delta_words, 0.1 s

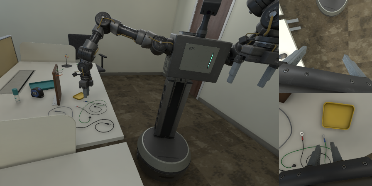R -308 493 839, 0 100 0, 6 0 100, 29. L 412 136 460, 0 100 0, 100 0 -1, 110. Camera 549, 6 45 89, 99 -13 0

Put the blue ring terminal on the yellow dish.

R right 1 down 23 near 3 tipaway 0 close 9 L right 0
